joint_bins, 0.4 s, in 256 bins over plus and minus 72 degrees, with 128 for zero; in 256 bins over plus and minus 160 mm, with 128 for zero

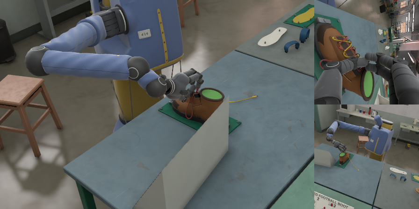R joints 108 51 -100 95 -45 63 71, 752 -130 960, -31 82 -48, 9 52 85, 0, tips 0 -8 158, 15 5 159, -15 7 160. Torso joints 406. Base. Camera 1942 -880 1911, -73 35 -59, 49 87 -9

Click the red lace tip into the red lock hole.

128 128 128 128 128 128 128 0 128 128 128 128 128 128 128 128 128 128 128 128 128
